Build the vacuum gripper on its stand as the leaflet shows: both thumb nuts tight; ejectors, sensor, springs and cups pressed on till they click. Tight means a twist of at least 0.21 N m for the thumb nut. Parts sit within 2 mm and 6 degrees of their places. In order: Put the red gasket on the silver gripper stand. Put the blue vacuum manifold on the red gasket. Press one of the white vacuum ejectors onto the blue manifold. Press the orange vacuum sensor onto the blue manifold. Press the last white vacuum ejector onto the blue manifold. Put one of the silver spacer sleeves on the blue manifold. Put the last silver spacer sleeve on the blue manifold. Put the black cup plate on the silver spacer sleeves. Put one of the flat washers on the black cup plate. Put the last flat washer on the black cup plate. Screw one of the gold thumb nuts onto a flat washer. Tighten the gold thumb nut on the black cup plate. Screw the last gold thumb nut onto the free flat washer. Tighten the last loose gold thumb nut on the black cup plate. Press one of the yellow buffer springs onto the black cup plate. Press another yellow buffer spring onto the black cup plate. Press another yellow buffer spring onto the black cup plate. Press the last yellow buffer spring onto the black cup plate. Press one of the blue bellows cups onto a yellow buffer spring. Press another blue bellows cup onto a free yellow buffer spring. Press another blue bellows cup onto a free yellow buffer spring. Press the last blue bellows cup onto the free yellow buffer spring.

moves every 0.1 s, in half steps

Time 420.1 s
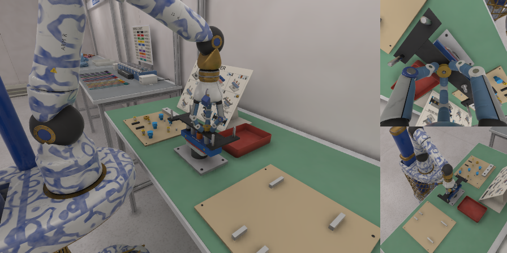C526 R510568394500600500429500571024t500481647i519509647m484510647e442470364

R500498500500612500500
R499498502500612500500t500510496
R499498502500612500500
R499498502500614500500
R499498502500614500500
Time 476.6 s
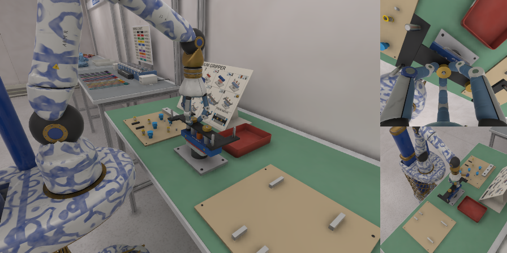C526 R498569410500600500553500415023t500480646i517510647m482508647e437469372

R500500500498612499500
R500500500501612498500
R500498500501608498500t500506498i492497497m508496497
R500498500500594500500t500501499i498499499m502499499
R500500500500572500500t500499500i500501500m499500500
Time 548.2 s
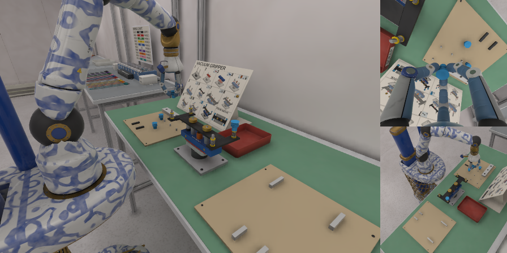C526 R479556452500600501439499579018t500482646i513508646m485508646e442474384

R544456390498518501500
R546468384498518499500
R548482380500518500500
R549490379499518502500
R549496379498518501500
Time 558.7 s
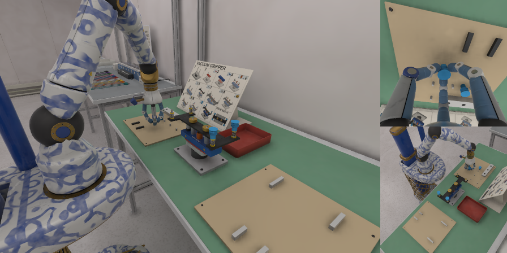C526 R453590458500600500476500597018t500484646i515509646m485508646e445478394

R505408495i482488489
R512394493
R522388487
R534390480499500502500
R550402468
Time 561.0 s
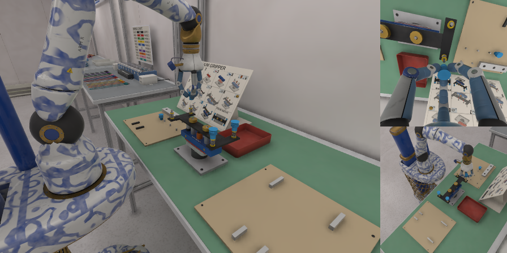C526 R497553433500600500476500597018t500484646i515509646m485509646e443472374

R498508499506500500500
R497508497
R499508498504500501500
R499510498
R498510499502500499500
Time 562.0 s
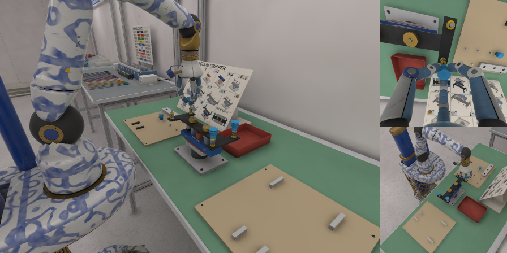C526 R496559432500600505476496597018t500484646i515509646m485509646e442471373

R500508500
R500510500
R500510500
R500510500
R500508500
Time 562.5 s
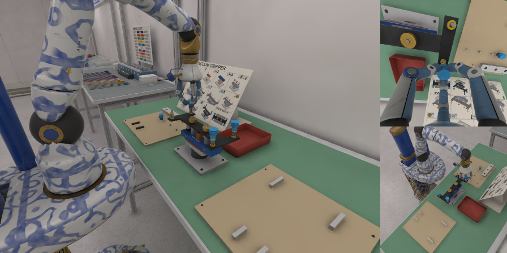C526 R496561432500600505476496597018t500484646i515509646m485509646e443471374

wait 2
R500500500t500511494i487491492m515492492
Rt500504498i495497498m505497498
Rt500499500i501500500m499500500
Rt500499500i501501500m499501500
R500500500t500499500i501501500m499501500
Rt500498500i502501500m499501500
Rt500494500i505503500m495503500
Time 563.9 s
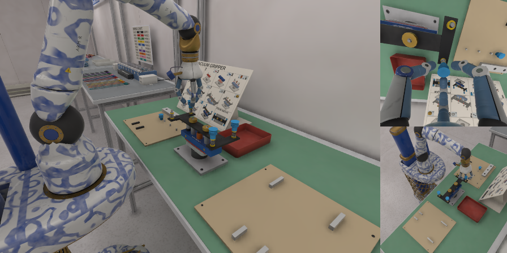C526 R496558432501600505476496597036t500474646i522513646m478513646e442471373

R481452526
R463454552499504502500
R441474582498506501500
R428492599498508501500
R425498604498508499500
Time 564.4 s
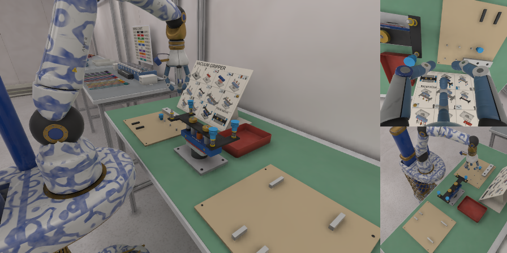C526 R482551452500600503481497598037t500473646i523514646m477514646e441472379

R425504602498508499500
R425516602499508502500
R431536597500508500500
R437560587500508500500
R448584571500508500500e518540565
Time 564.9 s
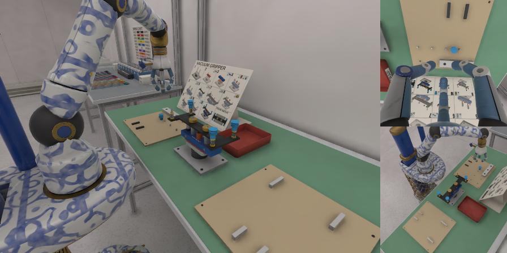C526 R462561477500600501489499599038t500473646i523514646m477514646e444480397

R461604554500508500500
R476608535500506500500
R487598517500504500500
R497578505
R502550501
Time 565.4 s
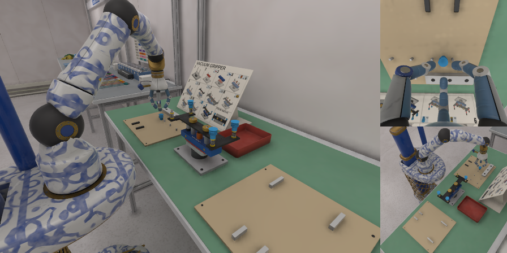C526 R457586484500600499493501600038t500473646i523514646m477514646e448490410

R501528498
hold
hold
hold
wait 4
R500504500
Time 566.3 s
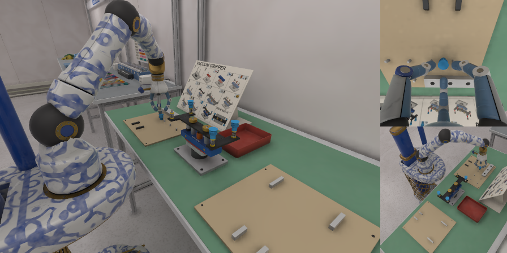C526 R457588484500600500493500600038t500473646i523514646m477514646e449491410

R500508500
R500516500
R500524500
R500528500
R500526500
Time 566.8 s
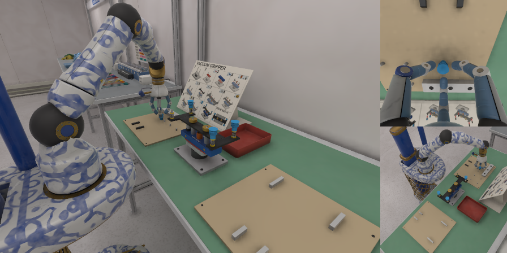C526 R457593484500600500493500600038t500473646i523514646m477514646e449493412

R500518500
R500510500t500502500i499499500m502499500
R500504500t500504500i497498500m503498500
Rm503498500
R500500500t500504500i497498500m504498500
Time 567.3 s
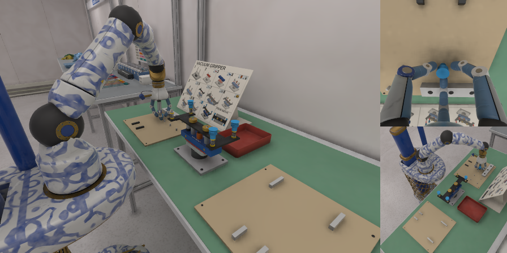C526 R457596484500600500493500600032t500477646i521512646m479512646e450494413

Rt500504500i497498500m504498500
Rt500504500i497498500m504498500
Rt500504500i497498500m504498500
Rt500504500i497498500m504498500
Rt500502500i496498500m504497500
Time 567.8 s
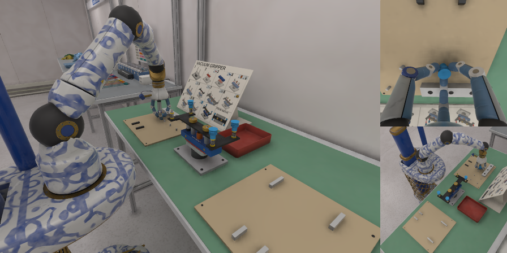C526 R457596484500600500493500600022t500482646i517510646m484510647e450494413

Rt500502499i497498498m504497498
Rt500508496i489494494m511493494
Rt500515493i483490490m518490489
Rt500516492i482490489m519489488
hold
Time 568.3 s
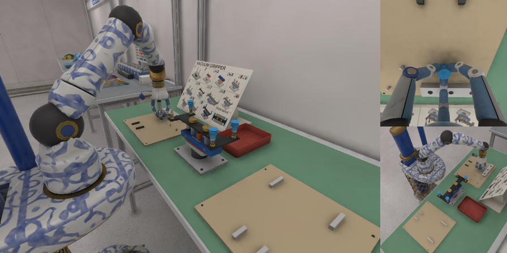C526 R457596484500600500493500600018t500483646i515509645m486509646e450494413

hold
R500490500
R500474500
R501452498
R501432496
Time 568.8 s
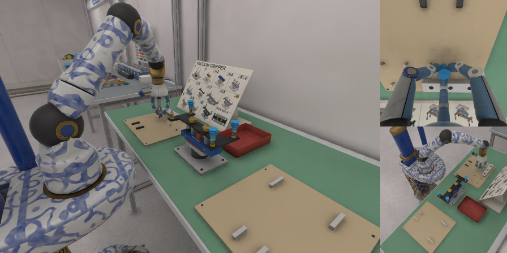C526 R457590484500600500493500600018t500483646i515509645m486509646e449491411

R503408490500498500500
R507392483500494500500
R510390470499492502500
R514394454499494502500
R521406435498494499500
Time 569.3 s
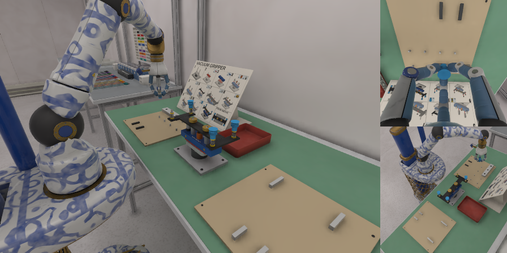C526 R459563477500600501488499599018t500483646i515509645m486508646e444481399

R527424416498492499500
R532446403498492501500
R535466393498494501500
R536484388498494501500
R537494384498494501500
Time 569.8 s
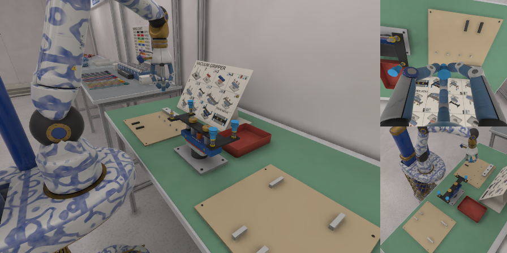C526 R468550451500600501482499598018t500483646i515509645m486509646e434470379

R539500386498494501500
R538502390500492500500
R530504404
R525506424498496501500i483490491
R517514451
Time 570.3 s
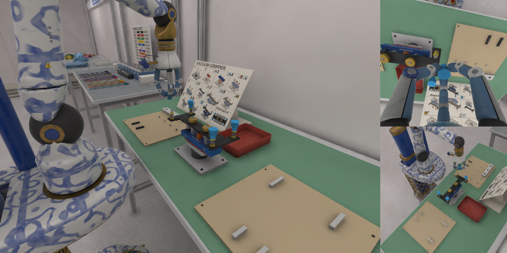C526 R477550425500600501476499597018t500483646i515509645m486509646e423466368

R509516475
R502510492
R501504498
hold
hold
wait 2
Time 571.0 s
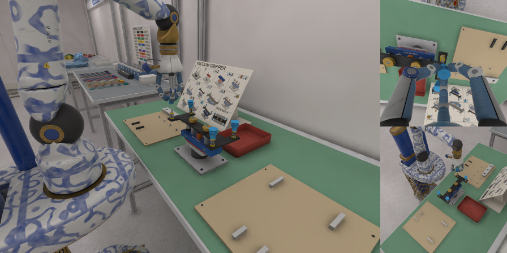C526 R479553421499600500476500597018t500483646i515509645m486509646e423466368

hold
R501502498
R501506498502500501500
R501508496504500501500
R501508496
R501508496501500502500
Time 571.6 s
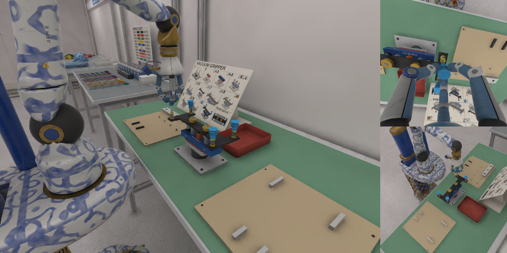C526 R479554421499600502476498597018t500483646i515509645m486509646e422466367

R501510498501500502500
R501510498
R501510498
R501508498
R500508500
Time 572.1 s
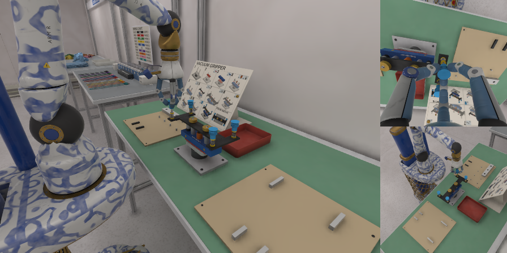C526 R479557420498600502476497597018t500483646i515509645m486509646e424466368

R500510500
R500510500
R500510500
R500510500
R500510500
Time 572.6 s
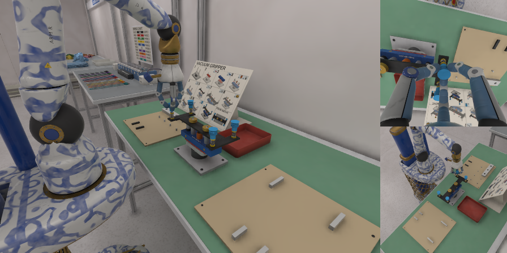C526 R479560421498600502476497597018t500483646i515509645m486509646e425466368

R500510500
R500506500
hold
R500502500
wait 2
Rt500508496i491495496m509494495
R500498500t500499500i499500500m501500500
Ri501500500m499500500
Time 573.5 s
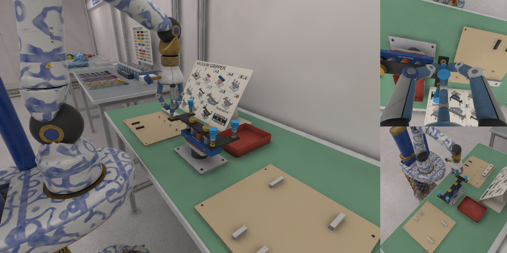C526 R479561421498600502476497597020t500482646i516509646m485509646e425466368

Rt500499500i501501500m499501500
Rt500499500i501501500m499501500
Rt500498500i502501500m498501500
Rt500494500i506503500m494503500
R501492498t500494500i505503500
R501482498t500499500i501501500m498501500
R498464499t500496500i504502500m496502500
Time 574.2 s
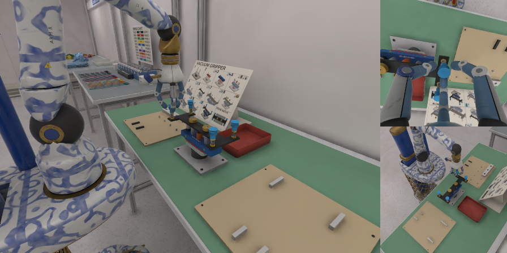C526 R479559420498600502476497597033t500475646i522512646m479512646e424466368

R498442499t500490500i508505500m491505500
R489424493t500485500i513508500m487508500
R476412483t500483500i515509500m485509500
R463420476t500486500i513507500m487507500
R457440474
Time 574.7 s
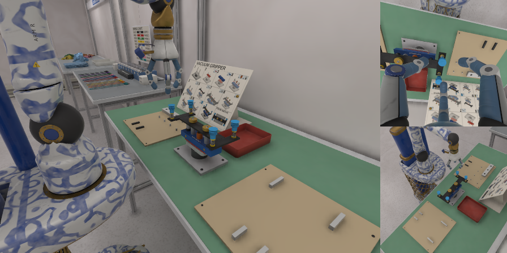C526 R474540417499600503476497597071t500456647i537522646m463522646e413465364

R464462478499500502500
R475476485e468502498
R488488493m499501500
R497496497
hold
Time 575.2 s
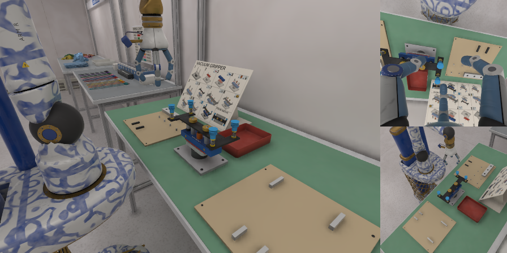C526 R468534414498600503476497597079t500452646i541523646m458524646e405466363

hold
hold
hold
hold
hold
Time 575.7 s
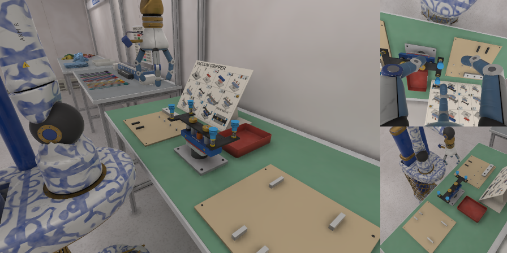C526 R469534414498600502476497597080t500452646i541523646m458524646e405466363

hold
hold
hold
hold
hold
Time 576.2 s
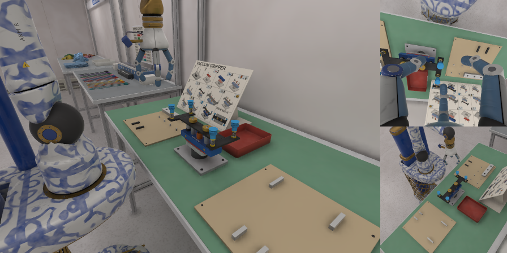C526 R469534414498600502476497597080t500452646i541523646m458524646e405466363

done
